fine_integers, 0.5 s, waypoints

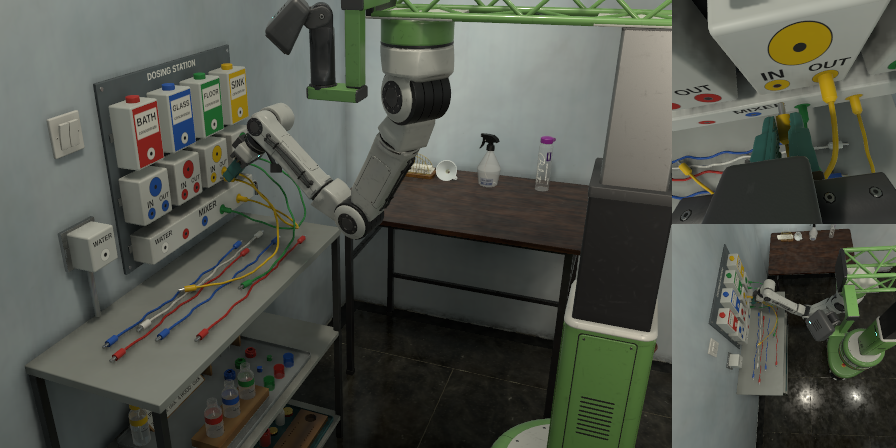R 906 -197 224, 67 0 -75, 0 -100 0, 14. Base. Camera -59 1290 842, 37 -84 -40, -92 -40 -2
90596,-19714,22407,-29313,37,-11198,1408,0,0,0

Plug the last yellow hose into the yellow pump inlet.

91892,-19587,22186,-29358,200,-11275,0,13,-2,1
